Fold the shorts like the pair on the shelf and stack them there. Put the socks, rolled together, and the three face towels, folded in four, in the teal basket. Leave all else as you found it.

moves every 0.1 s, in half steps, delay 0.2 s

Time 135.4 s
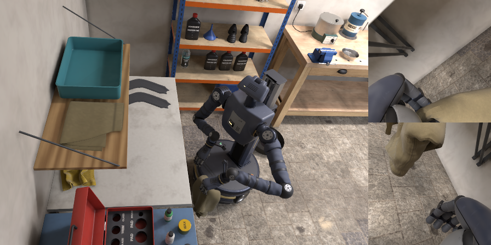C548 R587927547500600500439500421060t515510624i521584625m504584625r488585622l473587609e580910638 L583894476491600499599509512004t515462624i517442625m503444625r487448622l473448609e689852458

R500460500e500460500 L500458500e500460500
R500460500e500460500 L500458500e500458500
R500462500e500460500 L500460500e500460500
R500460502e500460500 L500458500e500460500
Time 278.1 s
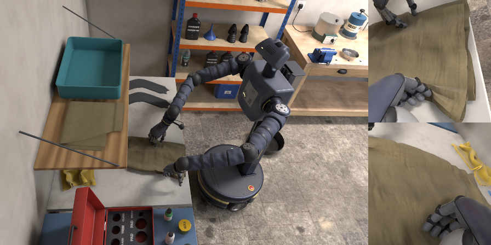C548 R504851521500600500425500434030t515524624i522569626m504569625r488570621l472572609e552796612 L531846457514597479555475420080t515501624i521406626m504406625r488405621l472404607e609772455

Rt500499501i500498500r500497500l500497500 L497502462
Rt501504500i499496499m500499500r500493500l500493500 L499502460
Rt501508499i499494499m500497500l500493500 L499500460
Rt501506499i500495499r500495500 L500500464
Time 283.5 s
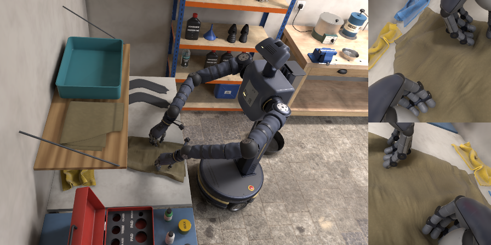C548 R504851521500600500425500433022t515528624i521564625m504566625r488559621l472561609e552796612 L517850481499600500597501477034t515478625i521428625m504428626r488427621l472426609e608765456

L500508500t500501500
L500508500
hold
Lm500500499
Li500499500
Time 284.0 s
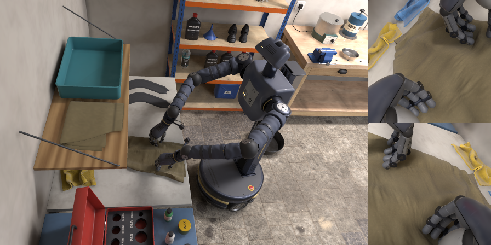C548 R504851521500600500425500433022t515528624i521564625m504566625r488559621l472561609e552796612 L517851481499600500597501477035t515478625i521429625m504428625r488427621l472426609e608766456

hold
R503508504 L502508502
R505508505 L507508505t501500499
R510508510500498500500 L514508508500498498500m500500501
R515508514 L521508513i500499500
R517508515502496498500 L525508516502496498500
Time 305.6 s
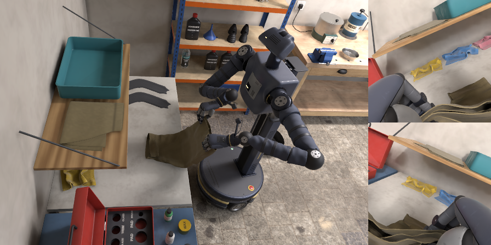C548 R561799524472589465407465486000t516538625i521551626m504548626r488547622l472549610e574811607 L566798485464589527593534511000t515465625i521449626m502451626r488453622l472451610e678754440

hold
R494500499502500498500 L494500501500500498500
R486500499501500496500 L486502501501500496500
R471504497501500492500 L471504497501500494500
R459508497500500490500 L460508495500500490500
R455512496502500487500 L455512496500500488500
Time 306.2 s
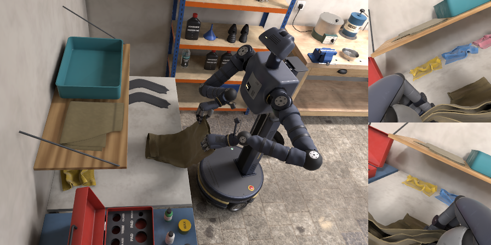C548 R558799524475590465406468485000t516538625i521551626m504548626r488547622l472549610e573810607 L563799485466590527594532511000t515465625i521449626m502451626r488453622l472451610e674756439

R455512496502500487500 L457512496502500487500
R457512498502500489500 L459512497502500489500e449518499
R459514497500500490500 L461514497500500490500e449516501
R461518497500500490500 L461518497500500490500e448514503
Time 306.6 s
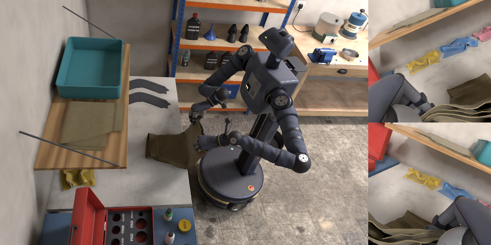C548 R549802523483593467404477485000t516538625i521551626m504548626r488547622l472549610e572810608 L554802484475592529597523511000t514465625i521449626m502451626r488453622l472451610e663761438

R461520497502500489500 L461522497500500490500
R461522497502502489500 L460522495500498490500
R463526497500502490500 L462526495500498490500
R465530496500500490500 L465528496500500490500
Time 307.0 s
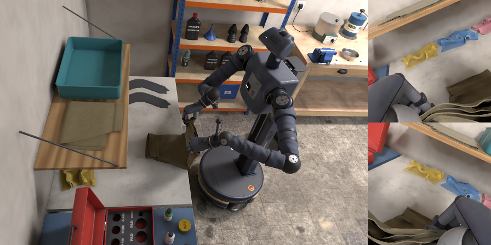C548 R541806522490594468402485485000t516538625i521551626m504548626r488547622l472549610e571809609 L545806483482594529598515511000t514465625i521449626m502451626r488453622l472451610e652765439

R465530496502500489500e493496505 L467530496502500489500
R467530496502500489500e493494505 L467530496502500489500
R469530497501500492500 L469532497501500492500
R471532497501500492500 L471532497501500492500
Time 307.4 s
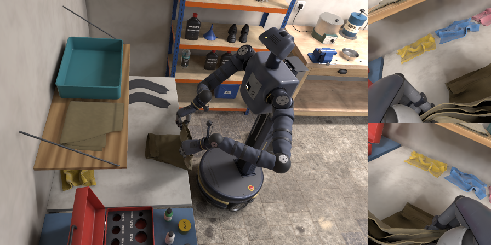C548 R533813521498595469401493485000t516538625i521551626m504548626r488547622l472549610e570809610 L538813482490595530599507512000t514465625i521449626m502451626r488453622l472451610e643768441

R473534499502500489500 L473534497500500490500
R473536497502500489500 L473536497500500490500
R475536496500500490500 L475538498500500490500
R477538498500500490500 L477540498502498489500
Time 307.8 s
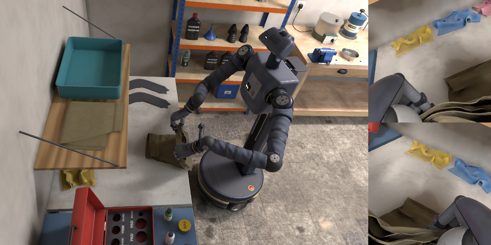C548 R528820521505595470401500485000t516538625i521551626m504548626r488547622l472549610e570808610 L532820481496595531599500511000t514465625i521449626m502451626r488453622l472451610e635771444

R479538498502500489500 L477538498500498490500
R482540499503500491500 L481538497500500490500
R482540499501500492500 L483538497501500492500
R484542499501500492500 L486542499501500492500
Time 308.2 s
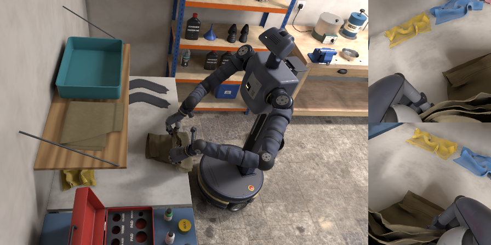C548 R523829520512595471402508485000t516538625i521551626m504548626r488547622l472549610e571808609 L528829481504595531599492512000t514465625i521449626m502451626r488453622l472451610e628774448

R487542498501500492500 L486542501501500492500
R490542500503500491500 L487542498501500492500
R490540500501502492500 L491542497501500492500
R494530499501500494500 L494532499501500494500e482504511
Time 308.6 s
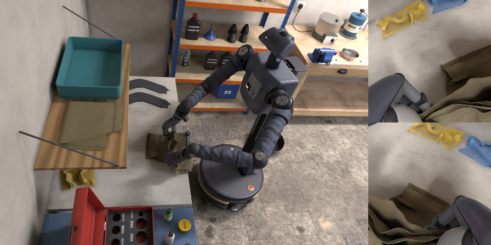C548 R520838520518594472402514485000t516538625i521551626m504548626r488547622l472549610e571809608 L525838480510594532598486511000t514465625i521449626m502451626r488453622l472451610e622778452

R498520500 L496520501e489500506
R500508500 L498506500
R500504500500502500500
R500500500
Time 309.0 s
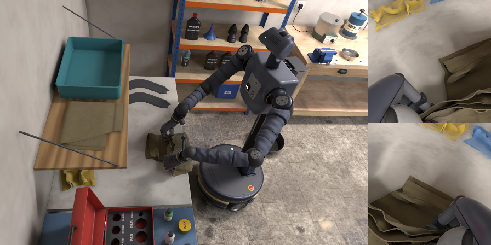C548 R519843520521594472403517485000t516538625i521551626m504548626r488547622l472549610e572809607 L524843480512594533598483511000t514465625i521449626m502451626r488453622l472451610e620779454

L500500500500500498500
hold
hold
hold
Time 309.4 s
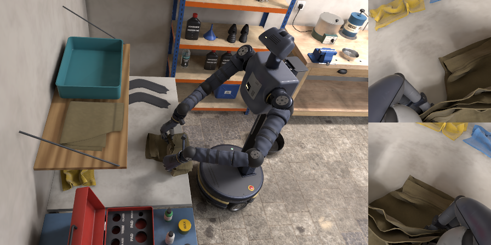C548 R519843519521594472403517485000t516538625i521551626m504548626r488547622l472549610e572809607 L524843480513594532598482511000t514465625i521449626m502451626r488453622l472451610e619779454

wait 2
R502502502 L502500500
R504504501 L504502501500500502500
R506508501498500502500 L508508501501500504500
R508510501499498504500 L510510500499500506500
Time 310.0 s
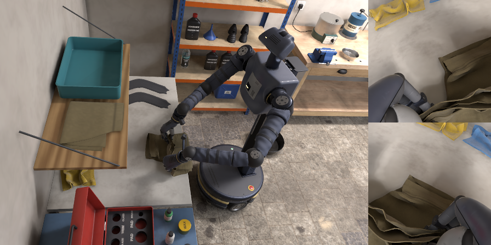C548 R520843520521594472403517485000t516538625i521551626m504548626r488547622l472549610e572809607 L524843480513594532598483511000t514465625i521449626m502451626r488453622l472451610e620779454

R508508501499498504500 L509508503
R506504501501500504500t504537481e499502508 L504504501500498502500
R502504502t502524489i498488495m500498497r499507501l498506501 L502502500t503473488i499511495m502504497r499495500l499494501
Rt500499498i500509500m500511499r499521502l498516501 L502502500500500500500t501498497i500490500m501488499r498480502l498482501
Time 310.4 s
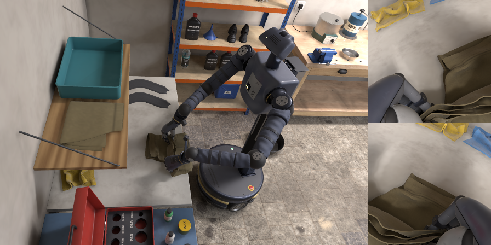C548 R521845520518594472402514485000t516538625i521551626m504548626r488547622l472549610e573811609 L526845481509594532598486512000t514465625i521449626m502451626r488453622l472451610e622780453

Rt500481499i500521500m500524501r499530501l500528500 Lt501517499i500479500m502475499r499476501l499474500
Rt500476500i500524499m501526500r500519499 L500500500t500522499i500475499m501479499r500475500l501476499
Rt500477501i500521499r501508498 Li500480499m502484499r502487498
Rt500491500i500509499r501504498l502506499 Lt500509500i500491500m501492500r501493499
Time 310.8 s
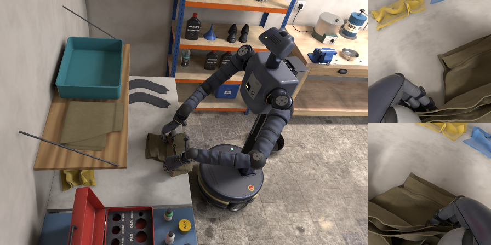C548 R521845520518594472402514485029t515525624i521569626m504569626r487573623l471574610e573811609 L526845480509594532598486512029t515475624i521431626m503430625r486430623l471427610e623780453

Rt500498500i500502500 Lt500502500i500498500
Ri500499500 Li500501500m500498500r500499500
Lt500499500
hold
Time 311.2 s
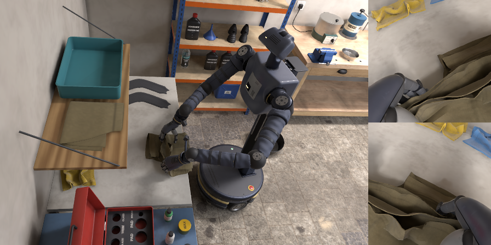C548 R521845520518594472402514485047t515516624i521578625m505577625r487577621l473579609e573811609 L526845481509594532598486512046t515484624i521423625m504423625r487423622l472421610e622780453

hold
hold
hold
hold
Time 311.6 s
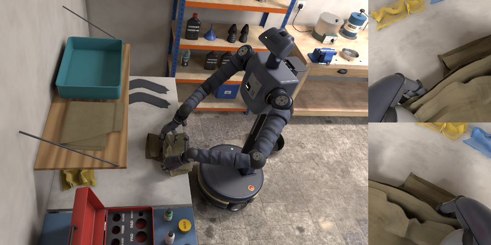C548 R521845520518594472402514485046t515516624i521577625m505577625r487577621l473580609e573811609 L526845481509594532598486512045t515483624i521423625m504423625r487423622l472421610e622780453

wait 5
R500500500498500502500 L500500500500500502500
L498498500499500504500
R496498501499500506500 L496498501499500506500
R494496499497500509500 L494496501499500508500
R491496497498500511500 L492498499500500510500
R491498497498500511500 L489496498498500511500
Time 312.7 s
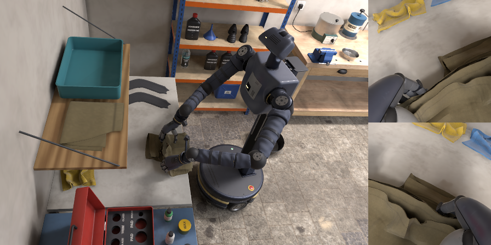C548 R520845520515595471402511485046t515516624i521577625m505577625r487577621l473580609e573811610 L525845481506595532599489512045t515483624i521423625m504423625r487423622l472421610e623780452

R489498498498500511500 L489498498498500511500
R488498500499500508500 L488496500500500510500
R486496499499500508500 L486498501499500508500
R486496499498500511500 L486498499499500508500
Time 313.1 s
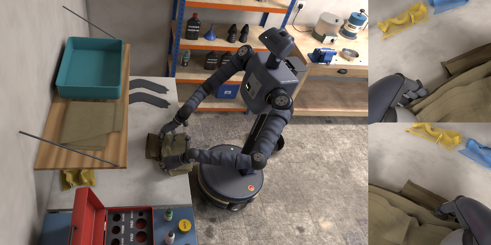C548 R518844519508595470401503485046t515516624i521577625m505577625r487577621l473580609e573811610 L523844480499595531599497512045t515483624i521423625m504423625r487423622l472421610e624781452

R486498499498500511500 L484498499500500510500
R484498499497500509500 L483498497498500511500
R479498498497500509500 L479498498497500509500
R475498498499500508500 L477498498499500508500
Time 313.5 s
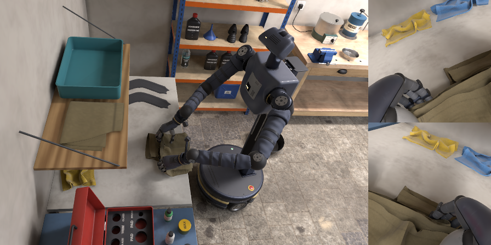C548 R514844519501595469401496485046t515516624i521577625m505577625r487577621l473580609e573811610 L519844480493595531599504512045t515483624i521423625m504423625r487423622l472421610e624782453

R473500497499500508500 L473498499499500508500
R473498497497502509500 L471500497499500508500
R473498497497502509500 L471498495500500510500
R471498497499500508500 L473498497499500508500
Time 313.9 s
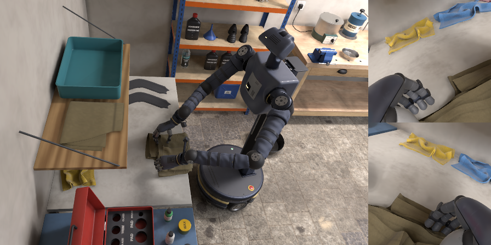C548 R509844518495595468402490485046t515516624i521577625m505577625r487577621l473580609e572810609 L514844479487595530599510511045t515483624i521423625m504423625r487423622l472421610e621784455

R473498499499500508500 L475498498497500509500
R477496498499500508500 L477496498
R482492499499500506500 L481492497499500506500
R484484499499500504500 L484484499499500506500
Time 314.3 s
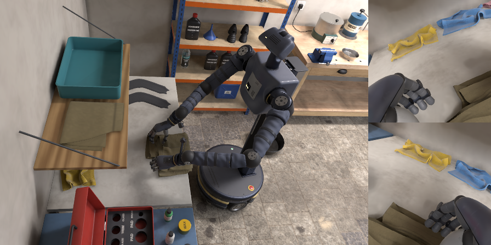C548 R503843518490594467402484485046t515516624i521577625m505577625r487577621l473580609e571809608 L507843479481594529598516511045t515483624i521423625m504423625r487423622l472421610e617785458

R486474499499500504500 L486474501499500504500
R489468498499500504500 L487466498499500504500
R494472499 L492472499
R496482501500500502500e491490504 L496482499
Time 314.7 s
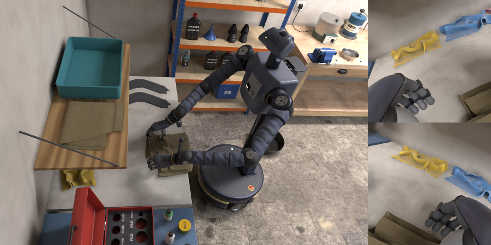C548 R499839517486593466403480485046t515516624i521577625m505577625r487577621l473580609e570807607 L504839478478593528597520511045t515483624i521423625m504423625r487423622l472421610e616784458

R498492500
hold
hold
R500500500
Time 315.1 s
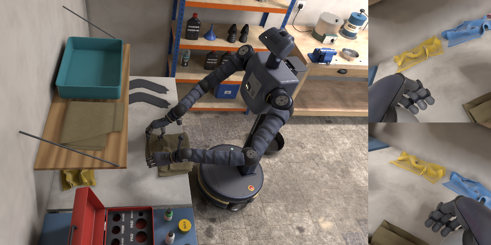C548 R498836517485593466403479485046t515516624i521577625m505577625r487577621l473580609e568805608 L503836478477593528597521511045t515483624i521423625m504423625r487423622l472421610e616783458

R502498502t500496500i500504500m499504500r500505500l500504500 L502498502t500505500i500495500m500495500r500495500l500495500
R507490505t500488500i500512500m499512500r500513500l500512499 L509490503t500512500i500488500m500488500r500487500l500487499
R516480511502500500500 L519480503498498498500r500488500
R534462518506502497500m500508500 L537462503495498497500e531474468
R551448525508502497500 L554448505495498497500e544468460
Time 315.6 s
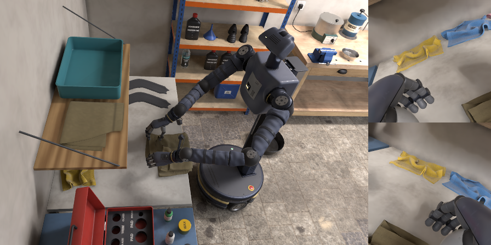C548 R499835518485593466403479485060t515510624i521584625m504585626r487585622l472588609e568806609 L504835478477593528597520511060t515490624i521415625m504415625r487415622l472412609e618782456

R560448528508502497500 L562448507495498497500i500499500e550470461
R564458529508500499500 L565458509495500497500
R566472529506500499500 L567472508495500497500
R566484529506500499500 L569484510495500497500
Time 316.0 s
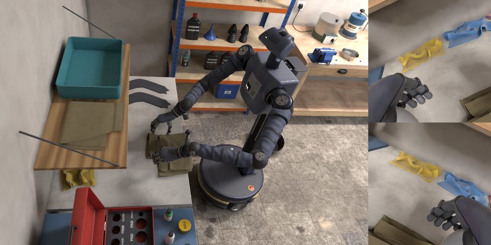C548 R510825523486595471403482486070t515504624i521589625m504589626r487590621l473592608e569808614 L515825479479595524597519512069t515495624i521411625m504411625r487410622l472408608e628776448

R570492526 L571492512496500499500
R573494523504500499500e516518521 L575494511
R578496525504502501500e518518519 L577496512498500500500
R580496524e521520516 L577498512498500500500
